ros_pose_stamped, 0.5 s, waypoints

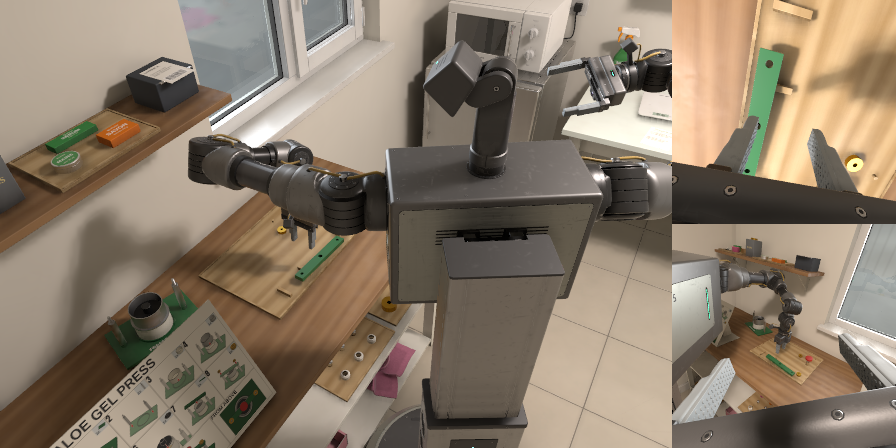R 374 -235 556, -4 99 -15, 92 10 38, 110. L 383 409 110, -1 7 -100, 53 84 5, 53. Base. Camera -723 218 1156, 74 6 -66, 2 -100 -7
right_pose: {position: {x: 0.3745, y: -0.2345, z: 0.5561}, orientation: {x: -0.409, y: -0.639, z: -0.534, w: 0.373}}
right_gripper: {position: 0.1100}
left_pose: {position: {x: 0.3828, y: 0.4087, z: 0.1100}, orientation: {x: -0.277, y: -0.960, z: -0.030, w: 0.014}}
left_gripper: {position: 0.0529}
base: {forward: 0.0000, left: 0.0000, turn_left: 0.000}

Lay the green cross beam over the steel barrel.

right_pose: {position: {x: 0.3742, y: -0.2348, z: 0.5562}, orientation: {x: -0.409, y: -0.639, z: -0.534, w: 0.373}}
left_pose: {position: {x: 0.3898, y: 0.3701, z: 0.0854}, orientation: {x: -0.286, y: -0.958, z: -0.009, w: 0.034}}
base: {forward: 0.0001, left: 0.0000, turn_left: 0.000}
